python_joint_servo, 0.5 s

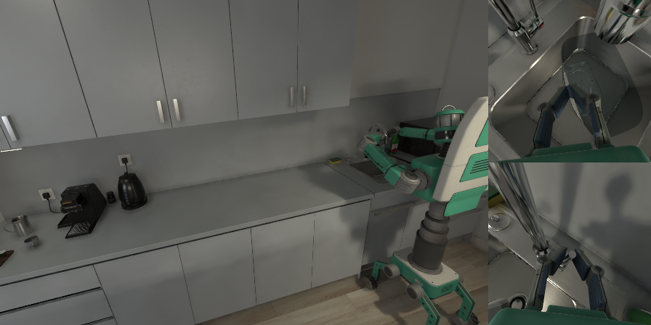R joints 103 26 74 53 107 42 0, 817 -233 139, 66 33 -68, 43 -90 -2, 12. L joints 111 2 71 70 110 44 27, 624 -121 123, 35 -49 -80, -66 -73 17, 4. Torso joints 224. Base. Camera -873 1449 876, 90 -23 -37, -28 -96 -7
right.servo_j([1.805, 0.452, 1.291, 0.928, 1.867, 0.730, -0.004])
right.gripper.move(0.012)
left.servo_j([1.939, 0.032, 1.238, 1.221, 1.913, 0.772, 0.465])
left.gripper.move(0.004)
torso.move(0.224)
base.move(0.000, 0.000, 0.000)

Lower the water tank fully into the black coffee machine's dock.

right.servo_j([1.887, 0.550, 1.240, 1.118, 1.792, 0.694, 0.123])
right.gripper.move(0.043)
left.servo_j([1.995, 0.128, 1.238, 1.382, 1.906, 0.748, 0.539])
left.gripper.move(0.000)
